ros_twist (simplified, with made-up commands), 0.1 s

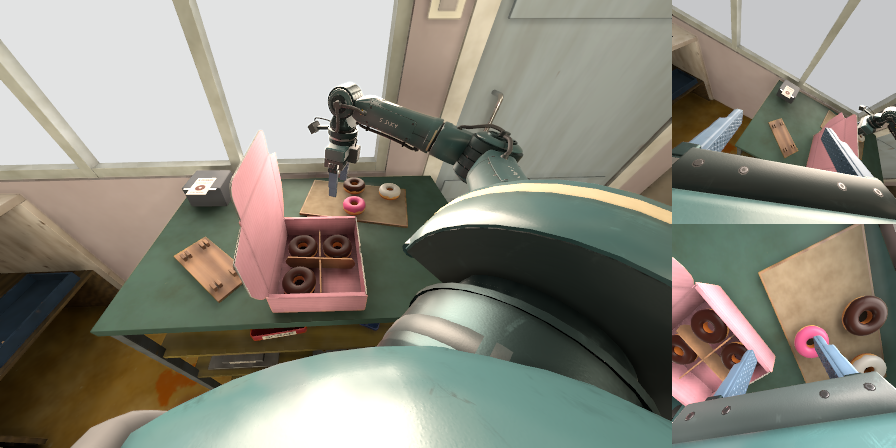R 466 -424 128, 3 6 -100, 45 -89 -4, 80. L 453 140 450, 70 -45 -55, -44 -88 16, 110. Base. Head -44 44. Camera 89 -57 478, 52 -50 -69, -69 -73 0

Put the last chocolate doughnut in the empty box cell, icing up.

right_twist: {linear: {x: 0.112, y: -0.183, z: -0.029}, angular: {x: -0.11, y: 0.08, z: 0.34}}
right_gripper: {position: 0.092}
left_twist: {linear: {x: 0.000, y: 0.000, z: 0.000}, angular: {x: 0.00, y: 0.00, z: 0.00}}
left_gripper: {position: 0.110}
cmd_vel: {linear: {x: 0.000, y: 0.000}, angular: {z: 0.00}}
head: {pan: 0.00, tilt: 0.00}
